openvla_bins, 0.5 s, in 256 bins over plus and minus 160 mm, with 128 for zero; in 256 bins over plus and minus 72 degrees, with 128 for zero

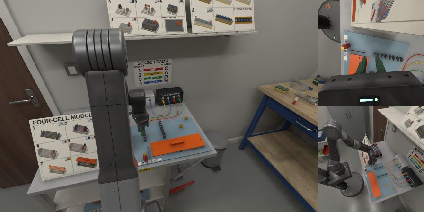R -98 141 816, 0 81 59, -49 -51 71, 25. Base. Camera 711, 0 -81 -58

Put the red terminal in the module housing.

148 179 78 128 125 126 62 128 128 128
